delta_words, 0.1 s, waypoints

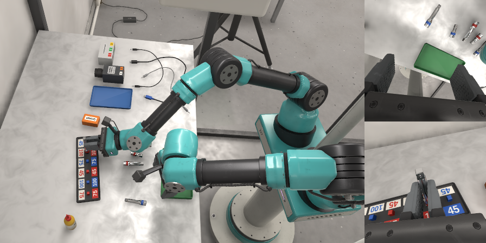R -203 1026 608, -97 25 -5, -6 0 100, 11. L 62 882 420, -14 99 1, -29 -6 95, 94. Camera 1092, 11 81 58, 99 -13 0

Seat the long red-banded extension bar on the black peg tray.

R down 1 ccw 1 tipright 1 open 12 L right 0 tipaway 0
